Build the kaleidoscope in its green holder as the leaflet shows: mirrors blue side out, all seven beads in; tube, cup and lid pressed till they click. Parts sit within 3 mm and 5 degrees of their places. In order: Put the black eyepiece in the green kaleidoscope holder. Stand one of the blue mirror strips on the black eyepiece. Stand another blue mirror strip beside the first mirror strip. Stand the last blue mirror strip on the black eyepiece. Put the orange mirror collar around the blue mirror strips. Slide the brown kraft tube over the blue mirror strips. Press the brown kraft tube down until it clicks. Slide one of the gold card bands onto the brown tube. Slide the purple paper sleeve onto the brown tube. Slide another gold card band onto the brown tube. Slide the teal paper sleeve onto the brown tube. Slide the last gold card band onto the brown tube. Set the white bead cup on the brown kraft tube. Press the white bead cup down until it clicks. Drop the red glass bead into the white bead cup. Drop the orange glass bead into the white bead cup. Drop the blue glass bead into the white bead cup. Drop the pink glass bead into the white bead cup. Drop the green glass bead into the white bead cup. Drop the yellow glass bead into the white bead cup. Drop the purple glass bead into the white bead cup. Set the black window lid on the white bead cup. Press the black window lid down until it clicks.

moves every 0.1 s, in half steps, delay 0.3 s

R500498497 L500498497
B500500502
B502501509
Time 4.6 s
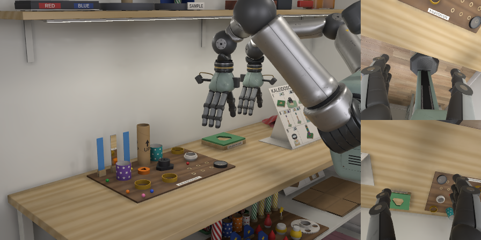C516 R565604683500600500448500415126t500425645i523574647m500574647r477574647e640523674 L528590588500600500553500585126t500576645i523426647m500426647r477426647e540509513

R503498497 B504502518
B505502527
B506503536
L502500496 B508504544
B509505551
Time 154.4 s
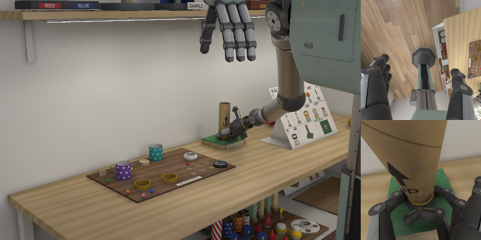C516 R545653746447553566579502562056t500462645i523604628m500536646r477478598e592583631 L517525468500600500459500591126t500576645i523426647m500426647r477426647e586444436

Rt500503500
Rt500503499
Rt500502499
Rt500501499
Rt500501499
Rt500501499
hold
Rt500494500m500504500
hold
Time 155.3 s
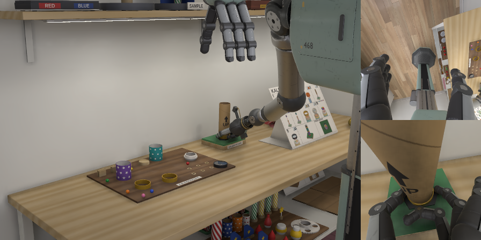C516 R546653746447553566579502561056t500462645i523604628m500536646r477478598e592583631 L517525469500600500459500591126t500576645i523426647m500426647r477426647e586444436

Rt500494500m500504500
Rt500494500m500504500
Rt500496500m500504500
Rt500498500m500504500
Rm500503500
hold
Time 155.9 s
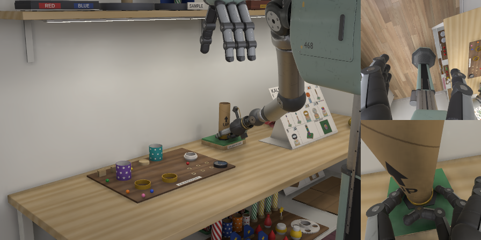C516 R546653747447553566579502561066t500456645i523604628m500540646r477478598e592583631 L517525469500600500459500591126t500576645i523426647m500426647r477426647e586444436

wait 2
R515480481
R529464463
R536450444
R530438437497500497500
R503426429489500491500e540512437
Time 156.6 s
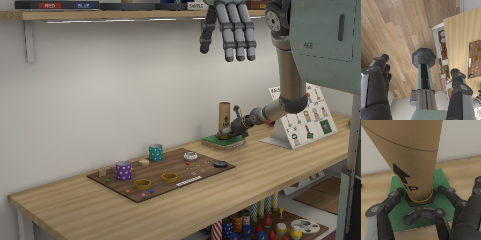C516 R548650744448554566579502561072t500454645i523604628m500544646r477478598e594584628 L517525469500600500459500591126t500576645i523426647m500426647r477426647e586444436

R471418425482498486500e525506458
R451416422479498483500e509504474
R442420419479500483500
R433434415484500486500
R426454413489498489500
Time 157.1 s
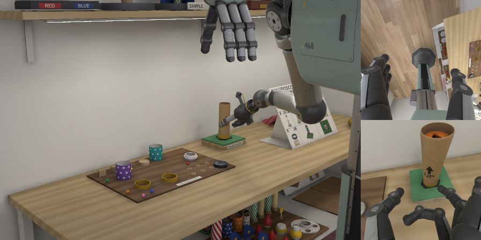C516 R548632725452564560579501561072t500454645i523604628m500544646r477478598e604589610 L517525468500600500459500591126t500576645i523426647m500426647r477426647e586444437

R415474412492498494500
R410494415
R406510416501500502500e490512451
R404516417505500505500e513504459
R404520417505500505500e523498479
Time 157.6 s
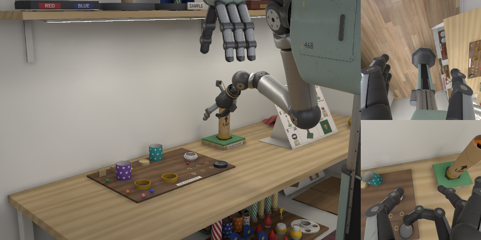C516 R527619702460575553579500561072t500454645i523604628m500544646r477478598e599592605 L517525469500600500459500591126t500576645i523426647m500426647r477426647e586444437

R406522418505500505500e519494507
R408524418505500505500e506492529
R409524420505500505500e485496544
R409524420505500505500e460502542
R409524420505500505500e436508532
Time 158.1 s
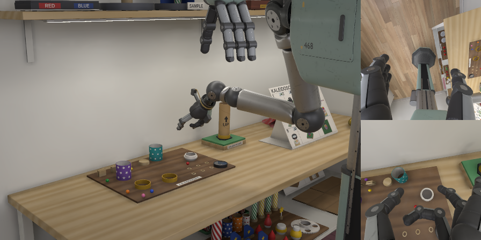C516 R500625679457572555579500561072t500454645i523604628m500544646r477478598e600593598 L517525468500600500459500591126t500576645i523426647m500426647r477426647e586444437

R406522418505502505500e417512515
R409520420504502505500e408514497
R409520420504500505500e403512480
R409520420505500503500e401508466
R406520418505500505500e398502456
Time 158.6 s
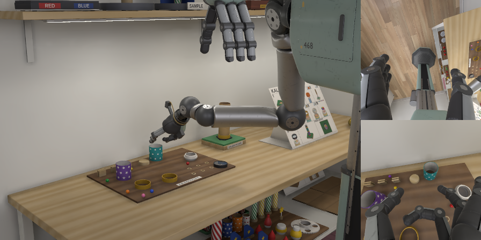C516 R474631657454567559579500562072t500454645i523604628m500544646r477478598e587594607 L517525469500600500459500591126t500576645i523426647m500426647r477426647e586444436

R409520422505500505500e403496450
R426516436503500503500e419492454
R442510450503500503500e436490464
R472504473
R493500491
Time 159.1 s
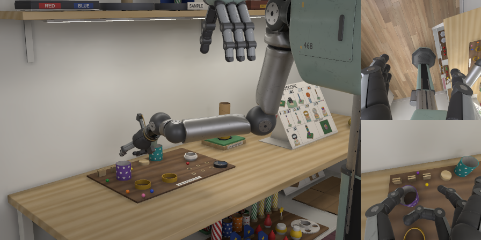C516 R448638636452562562579499562072t500454645i523604628m500544646r477478598e561595598 L517525468500600500459500591126t500576645i523426647m500426647r477426647e586444436

hold
hold
hold
hold
hold
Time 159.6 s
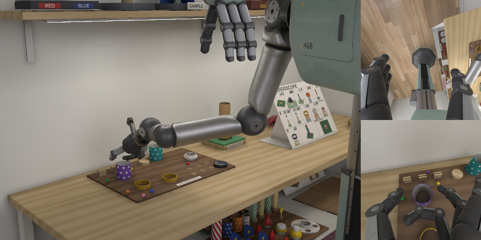C516 R442639631452561563579499561072t500454645i523604628m500544646r477478598e553594593 L517525469500600500459500591126t500576645i523426647m500426647r477426647e587444436

R503520503
R504542507
R504546505
R501538502
R501522502
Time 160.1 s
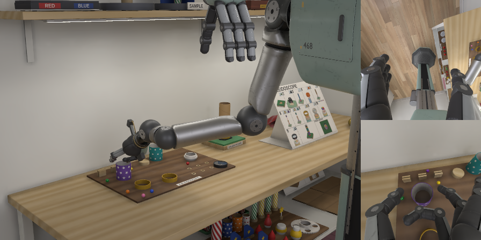C516 R442642631452561563579499562072t500454645i523604628m500544646r477478598e553594593 L517525468500600500459500591126t500576645i523426647m500426647r477426647e586444436

hold
R504498499
hold
hold
hold
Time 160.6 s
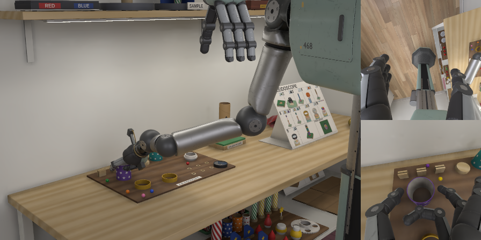C516 R442650632451561563579500562072t500454645i523604628m500544646r477478598e552594592 L517525468500600500459500591126t500576645i523426647m500426647r477426647e586444436

hold
hold
R501496502
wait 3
Rt500506500m500496500
hold
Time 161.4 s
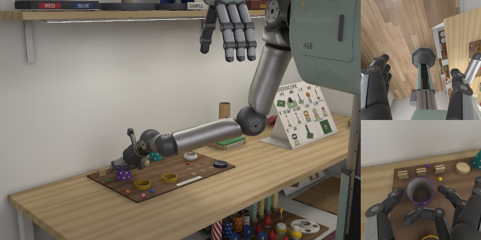C516 R442649632452561562579500562072t500454645i523604628m500544646r477478598e552594592 L517525468500600500459500591126t500576645i523426647m500426647r477426647e586444436

Rt500506500m500496500
Rt500505500m500496500
Rt500505500
Rm500497500
Rt500503500m500497500
Rm500497500
Rm500497500
